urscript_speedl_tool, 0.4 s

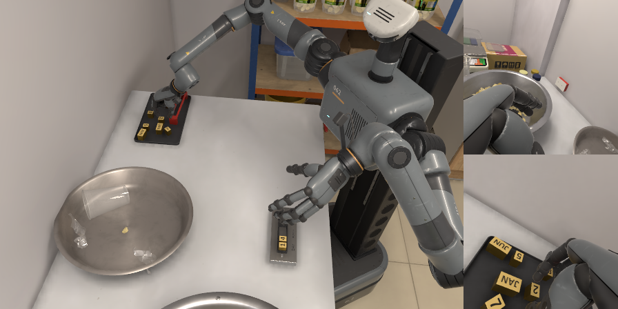R -255 1039 1185, -3 100 1, -94 -3 34, 16, tips 16 23 124, 25 69 125, 6 44 75, -13 40 67. L 125 692 540, -72 62 30, 35 -6 94, 96, tips 17 13 122, 29 -106 123, 6 -107 125, -18 -107 121. Base. Camera 1109, 1 73 68, 100 -1 0

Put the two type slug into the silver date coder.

speedl(in_tool([-0.018, 0.037, 0.028, 0.00, 0.00, 0.00]), a=5) # right
rq_move(210) # right
set_thumb([0.000, 0.000, 0.000]) # right
set_index([0.000, 0.000, 0.000]) # right
set_middle([0.000, 0.000, 0.000]) # right
set_ring([0.000, 0.000, 0.000]) # right
speedl(in_tool([0.000, 0.000, 0.000, 0.00, 0.00, 0.00]), a=5) # left
rq_move(0) # left
set_thumb([0.000, 0.000, 0.000]) # left
set_index([0.000, 0.000, 0.000]) # left
set_middle([0.000, 0.000, 0.000]) # left
set_ring([0.000, 0.000, 0.000]) # left
set_base([0.000, 0.000, 0.000])
